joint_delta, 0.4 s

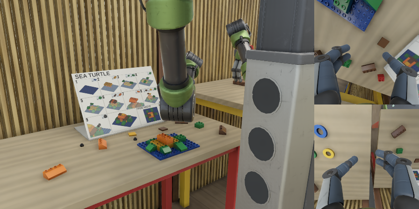R joints 12 19 118 -37 -110 -141, 513 -380 221, -1 0 -100, -30 95 0, 41, tips 0 -30 145, 12 29 147, -12 29 147. L joints -37 20 91 -38 -98 -115, 533 -37 89, -1 0 -100, 78 62 -1, 76, tips 0 47 146, 12 -46 146, -12 -46 146. Torso joints 581. Base. Camera -451 475 438, 88 -38 -27, -40 -92 -1

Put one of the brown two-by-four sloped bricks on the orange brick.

R500500501500499500501t500500500i500500500m500500500 L490710101482559733501t500500499i500499500m500499500 B500500500
